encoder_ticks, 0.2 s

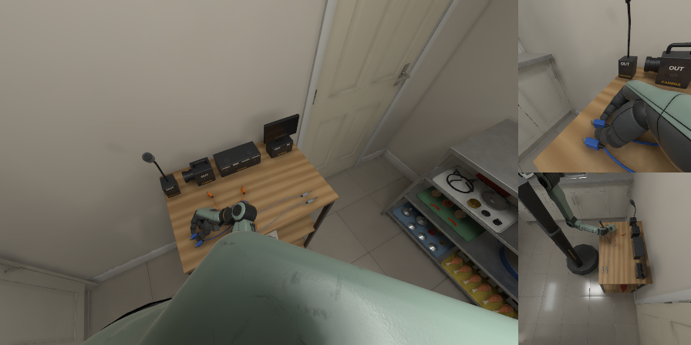R joints 70 -1 99 52 -88 -24, 395 -270 878, 33 57 -76, 87 -49 0, 7, tips 20 37 149, 21 74 151, 8 53 89, -13 48 80. Torso joints 722. Base. Head -71 53. Camera 54 -70 1694, 20 -57 -80, -95 -32 0
2848,2037,3173,2643,1046,1780,7,20,37,149,21,74,151,8,53,89,-13,48,80,722,0,0,2048,1240,2651

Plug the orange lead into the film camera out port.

2847,2036,3170,2642,1048,1778,0,20,42,149,22,67,151,8,53,89,-13,49,80,722,0,0,2048,1240,2651
